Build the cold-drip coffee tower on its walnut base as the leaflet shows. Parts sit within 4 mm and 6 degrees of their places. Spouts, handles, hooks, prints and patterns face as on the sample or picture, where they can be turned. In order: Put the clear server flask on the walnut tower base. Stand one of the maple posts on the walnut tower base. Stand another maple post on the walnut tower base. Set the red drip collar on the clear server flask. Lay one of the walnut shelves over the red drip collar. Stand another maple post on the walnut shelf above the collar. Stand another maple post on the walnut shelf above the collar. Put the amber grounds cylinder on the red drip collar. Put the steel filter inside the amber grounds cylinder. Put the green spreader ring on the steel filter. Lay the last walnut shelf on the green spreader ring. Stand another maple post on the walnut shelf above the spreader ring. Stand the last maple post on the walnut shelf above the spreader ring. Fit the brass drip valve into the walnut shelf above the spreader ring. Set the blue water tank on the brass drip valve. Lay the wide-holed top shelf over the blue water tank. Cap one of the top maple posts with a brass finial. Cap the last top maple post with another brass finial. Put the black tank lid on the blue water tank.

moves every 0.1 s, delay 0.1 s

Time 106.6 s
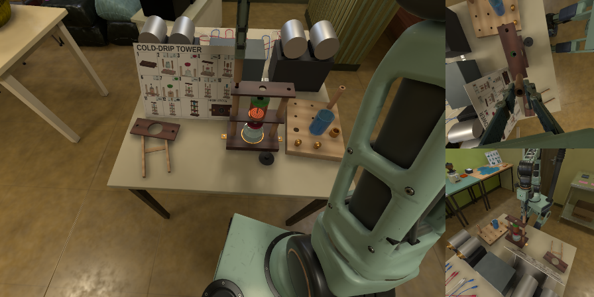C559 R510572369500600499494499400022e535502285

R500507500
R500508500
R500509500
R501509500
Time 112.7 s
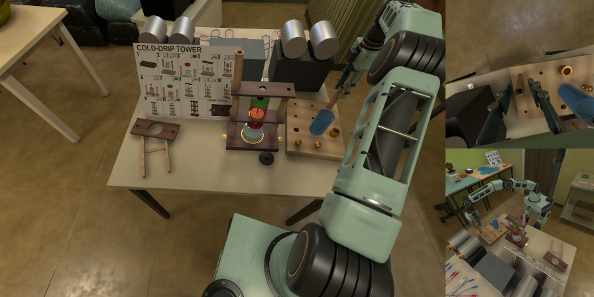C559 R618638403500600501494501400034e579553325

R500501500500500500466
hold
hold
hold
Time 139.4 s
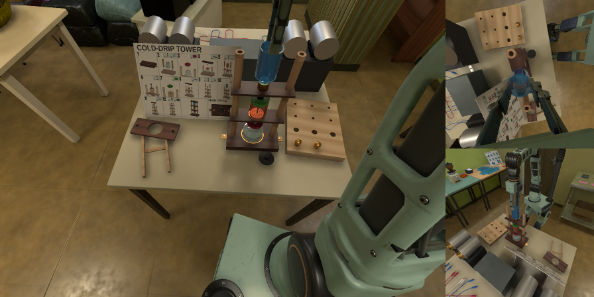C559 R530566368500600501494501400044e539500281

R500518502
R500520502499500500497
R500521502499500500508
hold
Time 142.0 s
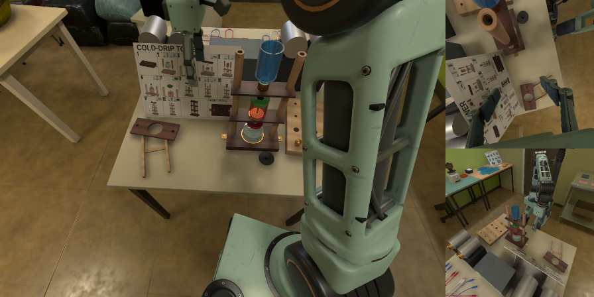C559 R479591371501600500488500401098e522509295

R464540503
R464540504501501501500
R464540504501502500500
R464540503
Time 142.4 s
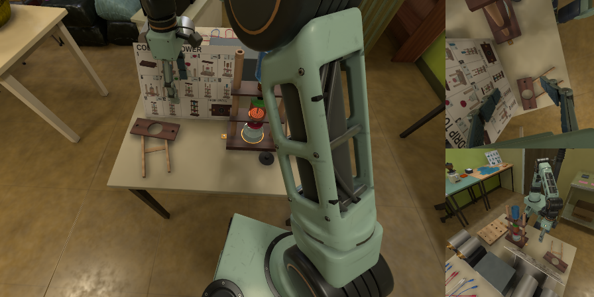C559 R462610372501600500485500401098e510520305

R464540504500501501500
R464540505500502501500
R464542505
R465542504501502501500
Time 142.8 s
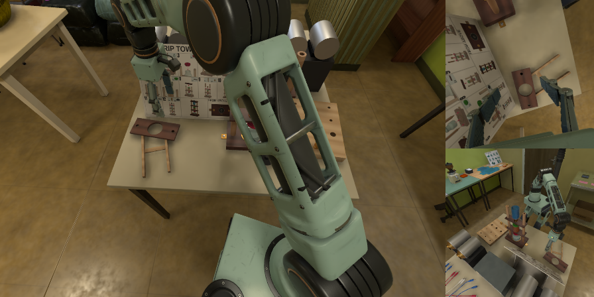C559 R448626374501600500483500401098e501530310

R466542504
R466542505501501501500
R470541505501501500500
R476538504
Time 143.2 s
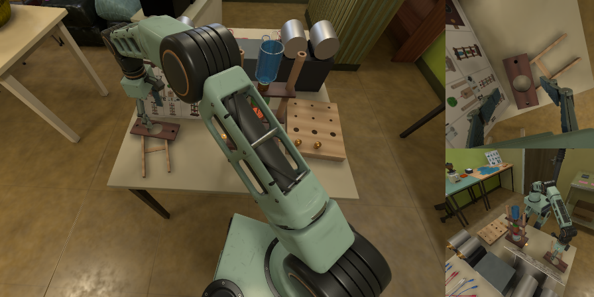C559 R431646376501600500481500402098e488553316

R486528502
R495518501
R499507501
R500502501
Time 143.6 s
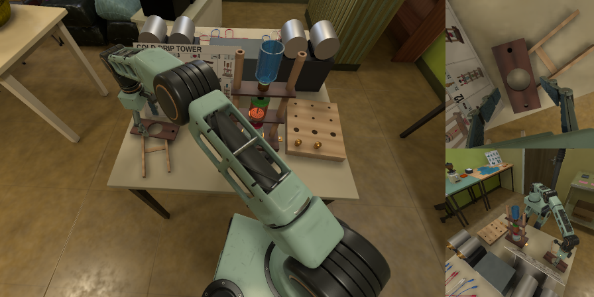C559 R426657377501600500480501402098e485561317

hold
hold
R500504500
R500508500
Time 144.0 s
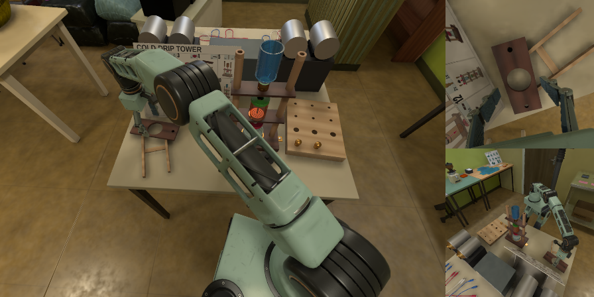C559 R426658377500600501480501402098e485561317

R500514500
R500517500
R500515500
R500510500500499501460
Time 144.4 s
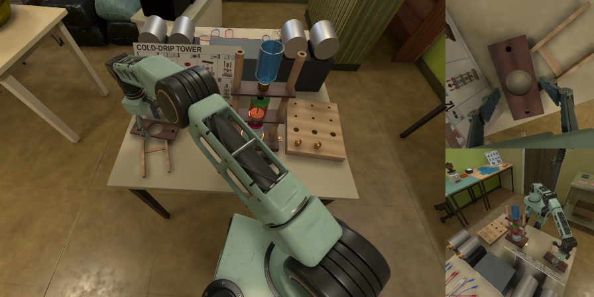C559 R426664377501600500480501402098e484564318

R500505500500499501460
R501503500500500500460
R500501500500500500460
R500501500500500500490
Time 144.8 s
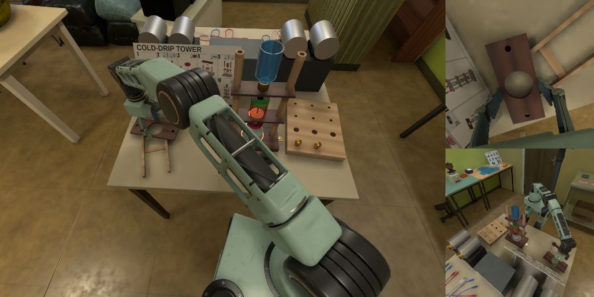C559 R426666377500600500481500402081e484565318

R500501500500500500490
R500501500500500500490
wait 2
R500495500
R501487500
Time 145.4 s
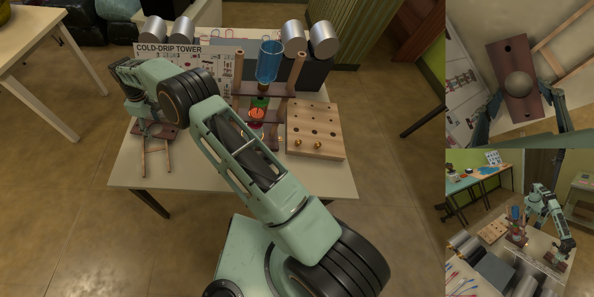C559 R426666377500600500481500402080e484565318

R505472500
R512461500
R518454500500499499500
R523453499e515461492
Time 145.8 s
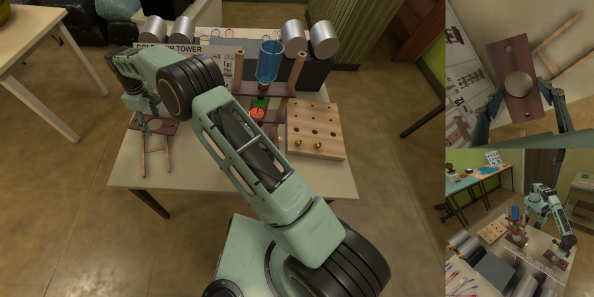C559 R429655377499600501481501402080e487556317

R525453499499499500500e518461491
R526453499499498500500
R528452499
R528453499500499499500
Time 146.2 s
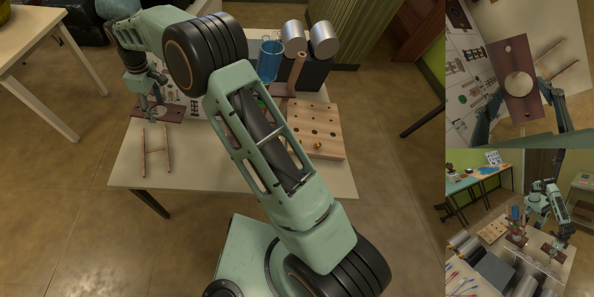C559 R441632376500600501483501401080e498535312

R527454499500499499500
R527454499499498499500
R527454499
R528453500500499500500
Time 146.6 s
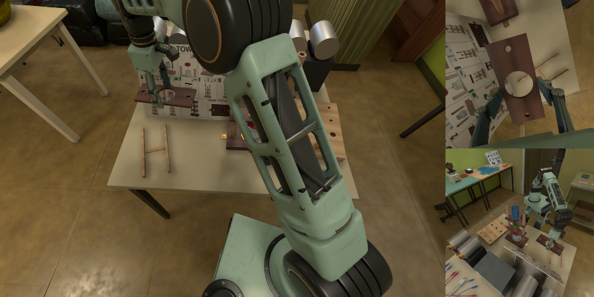C559 R453612376500600501485501401080e507523307

R527454499500499500500
R527453499
R525453499499498499500
R524453499
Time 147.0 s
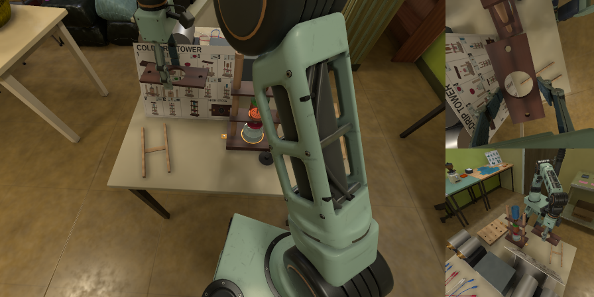C559 R464591376500600501487501401080e514516302

R525453499500499500500
R527455498500499500500
R533458497500498500500
R538465495
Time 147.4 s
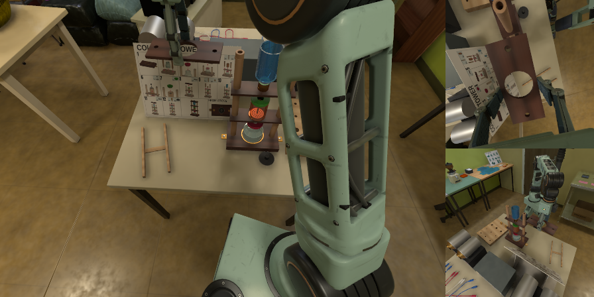C559 R476571375500600501489501401080e520511298

R545472494500499499500
R549482494500499499500
R551490493
R554493493499498500500
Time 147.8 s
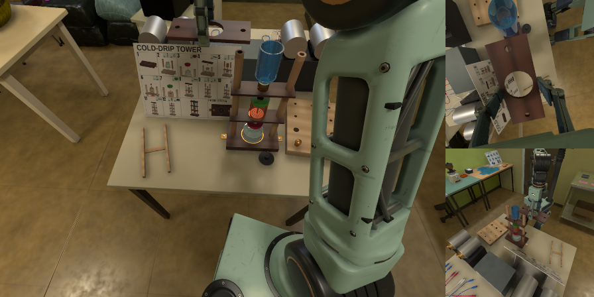C559 R496561372500600501491501400080e530505290

R554497492
R552502493500499499500
R548508494500499499500
R541512494
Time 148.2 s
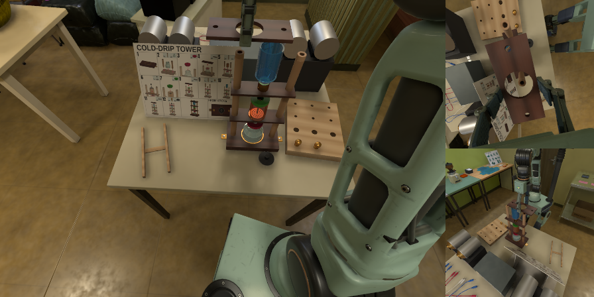C559 R519561369500600501494501400080e537501282

R525514497
R511512498
R503507499
hold
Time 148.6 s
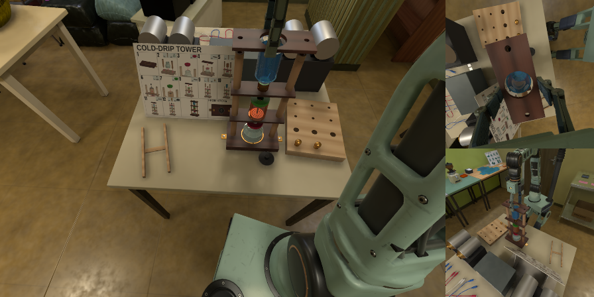C559 R528566367500600500494500400080e539500280

hold
hold
R499502500
R499505501
R500508500
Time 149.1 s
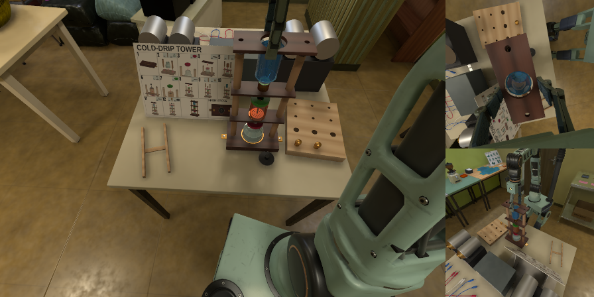C559 R528567368500600501494501400080e539500280

R500509500
R500508500
R500508500
R500507500
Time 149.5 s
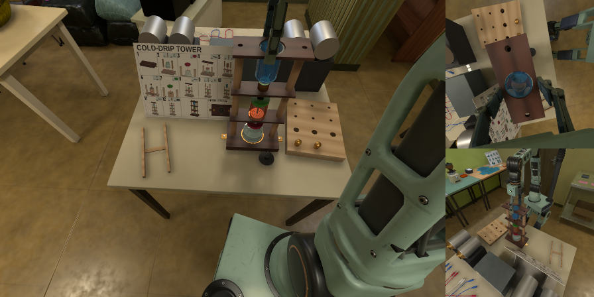C559 R528570368500600500494500400080e539500280

R500505500
hold
hold
R500502500500500500500
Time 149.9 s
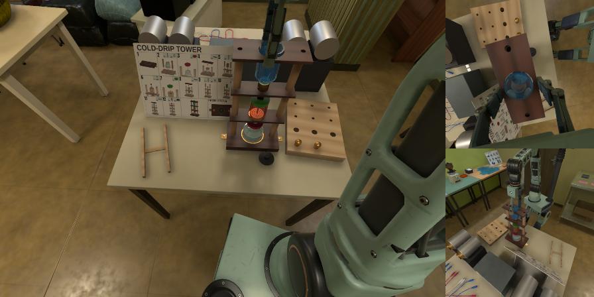C559 R528572368500600501494501400080e539500280

R500502500500500500511
hold
hold
hold
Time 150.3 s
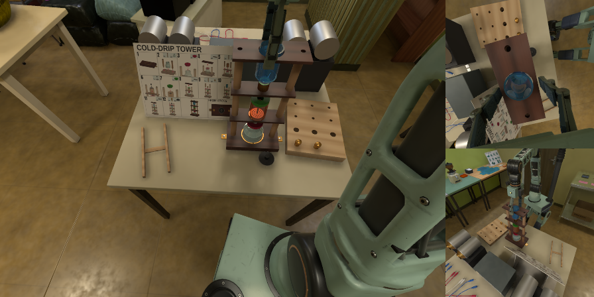C559 R528573368500600501494501400092e539500280

R500496500
R500490500
R501483500
R502476500
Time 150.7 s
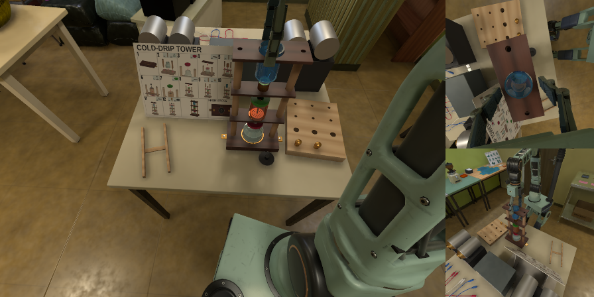C559 R528569368500600501494501400092e539500280

R510474498
R524475495
R539482493500501500500
R548492492500502500500
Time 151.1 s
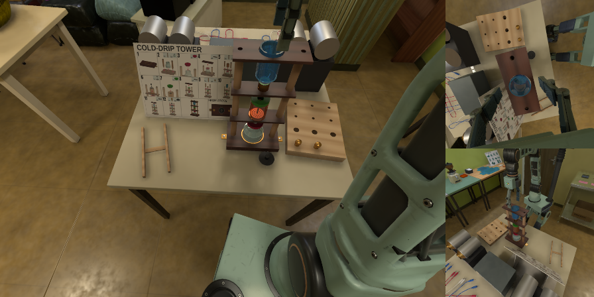C559 R538559366500600501493501400092e541499278

R551503491500503500460
R550513491500502500460
R548521491499502499460
R544528492499503499460
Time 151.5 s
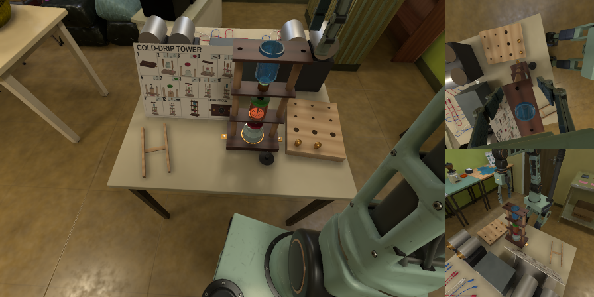C559 R559563362500600501490501401073e545498275

R538535493500503499471
R533541493500502500500
R526545493500502500500
R518548494500502499500
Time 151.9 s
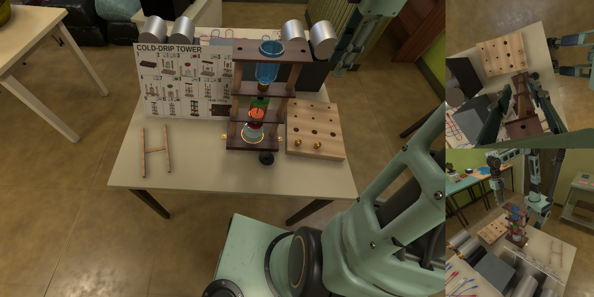C559 R574580359499600500486500401044e548499276

R512552494500503499500
R507551495e500503509
R502551496500502499500
R498552496500502499500
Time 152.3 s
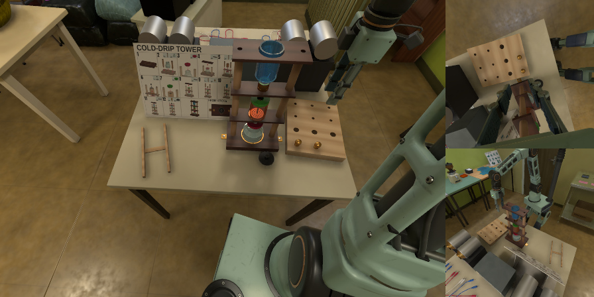C559 R577603357500600500483500401044e549500280

R497552496501503500500
R496553496501503500500
R495552497
R493551498500502500500
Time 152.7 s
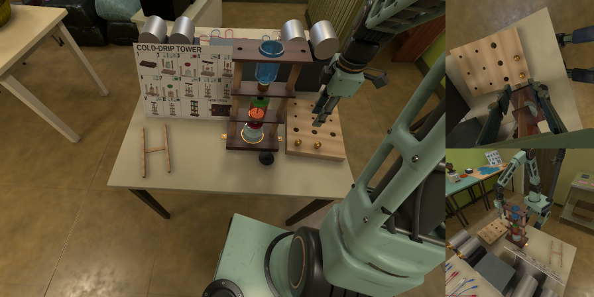C559 R576623355500600500480500402044e550503286

R492550498500502500500
R493547498
R495537499501501499500
R498524499
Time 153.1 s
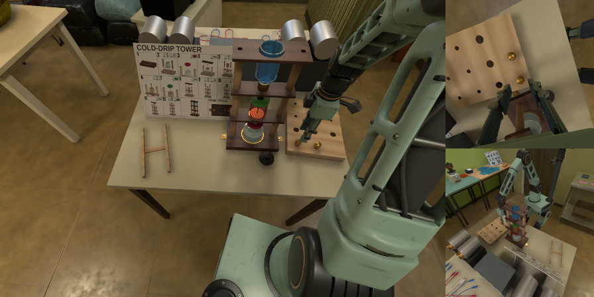C559 R573646354500600500477500403044e553510299

R500512500
R500505500
hold
hold
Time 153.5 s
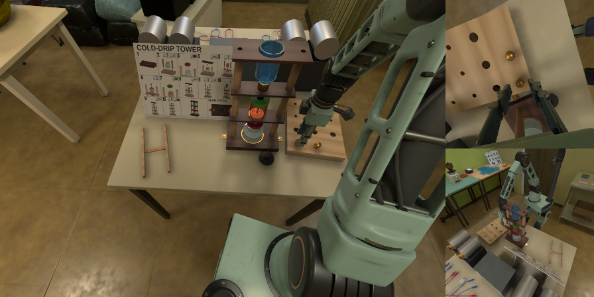C559 R572649354501600501477501403044e554512301

hold
R500503499
R500507499
R501513499
R501517500
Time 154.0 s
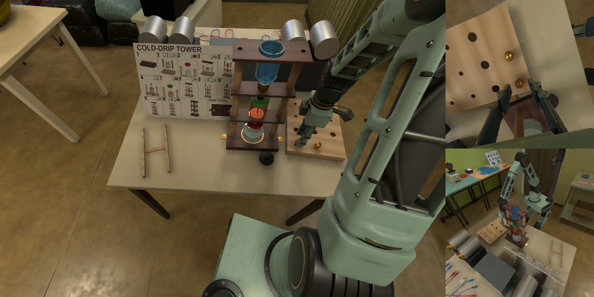C559 R572651354501600501477501403044e554513303

R500515500
R500510501500500500460
R500505500500500500460
R500502500500500500460
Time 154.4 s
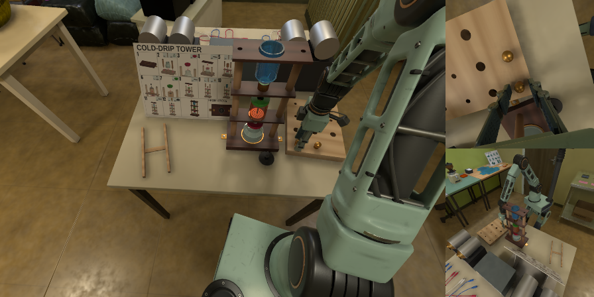C559 R573657354501600500477501403042e555516306

R500501500500500500463
hold
hold
hold
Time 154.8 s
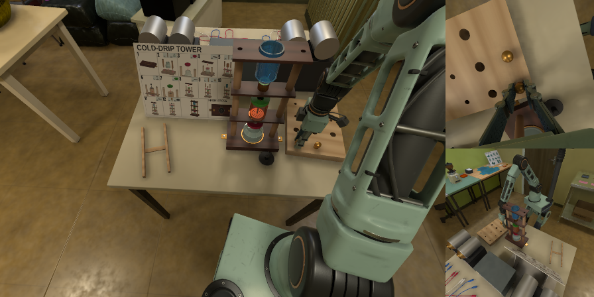C559 R573657354501600500477501403022e555516306

hold
R500494500e496497497
R500487500e494493493
R500476500e495488486
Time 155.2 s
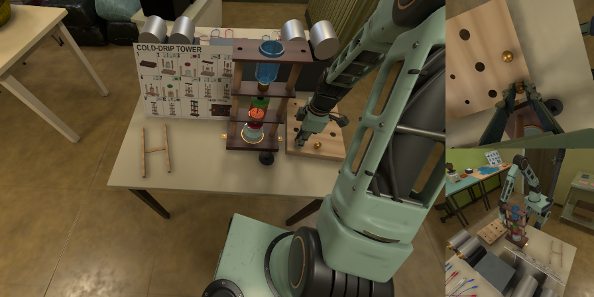C559 R573657354501600500477501403022e555515305

R502467500e495485481
R504456502500502501500e494483476
R506451503499503501500
R507448504499503500500
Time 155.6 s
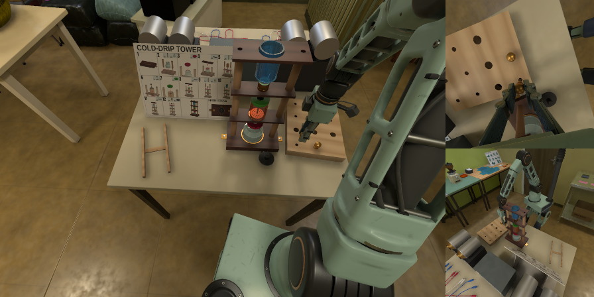C559 R574640355500600501475501403022e552507294

R506449503500503500500
R504448504500504500500
R503449504500504500500
R502448504499504500500
